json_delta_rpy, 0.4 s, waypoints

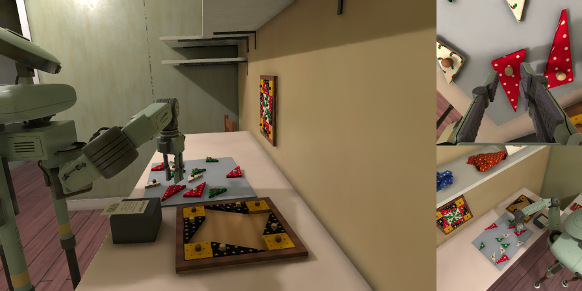R 541 102 64, 1 0 -100, 88 -47 1, 32. Base. Camera 668 -890 426, 4 97 -25, 100 -5 -4

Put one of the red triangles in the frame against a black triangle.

{"arm": {"position": {"x": -0.4, "y": 0.1, "z": -23.7}, "rotation": {"roll": -0.1, "pitch": 0.2, "yaw": 0.0}, "grip": 0.15}, "base": {"forward": -0.2, "left": 0.1, "turn_left": 0.0}}
